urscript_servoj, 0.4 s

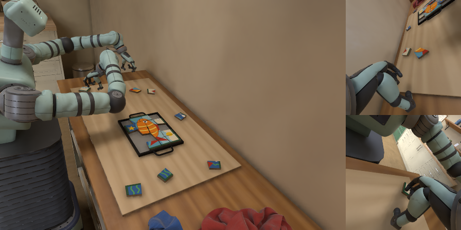R joints 94 20 -54 88 134 -99 -15, 413 115 57, -1 -1 -100, -66 75 0, 33, tips 13 8 92, 13 70 92, 5 37 62. L joints 82 65 -46 80 120 -80 1, 653 238 76, -1 -1 -100, -62 78 0, 27, tips 13 -12 91, 13 -66 92, 6 -37 62. Torso joints 123. Base. Camera 193 -1001 627, 46 70 -54, 86 -49 10
servoj([1.6345, 0.3557, -0.9450, 1.5424, 2.3419, -1.7346, -0.2704]) # right
rq_move(152) # right
set_thumb([0.013, 0.008, 0.092]) # right
set_index([0.013, 0.070, 0.092]) # right
set_middle([0.005, 0.037, 0.062]) # right
servoj([1.4296, 1.1406, -0.8083, 1.3913, 2.0952, -1.4023, 0.0181]) # left
rq_move(171) # left
set_thumb([0.013, -0.012, 0.091]) # left
set_index([0.013, -0.066, 0.092]) # left
set_middle([0.006, -0.037, 0.062]) # left
set_torso([0.123])
set_base([0.000, 0.000, 0.0000])

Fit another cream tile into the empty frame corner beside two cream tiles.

servoj([1.6727, 0.1037, -0.9852, 1.3339, 2.2547, -1.7006, -0.3749]) # right
rq_move(151) # right
servoj([1.4313, 1.1389, -0.8093, 1.3913, 2.0939, -1.4025, 0.0202]) # left
rq_move(170) # left
set_thumb([0.012, -0.012, 0.091]) # left
set_index([0.013, -0.065, 0.092]) # left
